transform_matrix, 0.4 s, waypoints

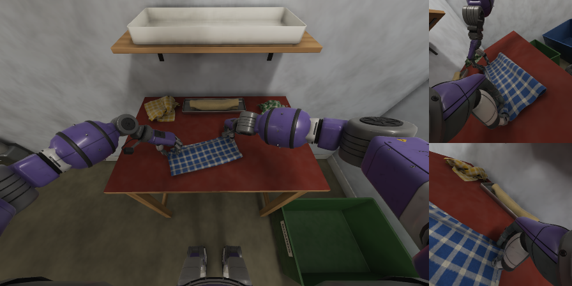R 527 -71 20, 0 0 -100, 96 26 0, 29, tips 15 25 125, 21 69 125, 4 69 126, -13 69 121. L 434 189 24, 1 -3 -100, -25 97 -3, 28, tips 15 -27 124, 21 -70 126, 4 -69 125, -13 -67 121. Base. Head 0 54. Camera 97 0 568, 58 0 -81, 0 -100 0
right matrix: -0.263 0.965 0.002 0.527 0.965 0.263 0.000 -0.071 0.000 0.002 -1.000 0.020; gripper: 0.029; thumb: 0.015 0.025 0.125; index: 0.021 0.069 0.125; middle: 0.004 0.069 0.126; ring: -0.013 0.069 0.121
left matrix: -0.968 -0.252 0.006 0.434 -0.252 0.967 -0.027 0.189 0.002 -0.028 -1.000 0.024; gripper: 0.028; thumb: 0.015 -0.027 0.124; index: 0.021 -0.070 0.126; middle: 0.004 -0.069 0.125; ring: -0.013 -0.067 0.121
base: 0.000 0.000 0.000
head: -0.001 0.949

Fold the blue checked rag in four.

right matrix: -0.264 0.965 0.002 0.529 0.965 0.264 0.000 -0.071 0.000 0.002 -1.000 0.022; ring: -0.013 0.069 0.122
left matrix: -0.968 -0.252 0.006 0.435 -0.253 0.967 -0.027 0.190 0.001 -0.028 -1.000 0.027; gripper: 0.025; index: 0.021 -0.068 0.126; middle: 0.004 -0.067 0.125; ring: -0.013 -0.068 0.121
head: -0.002 0.947
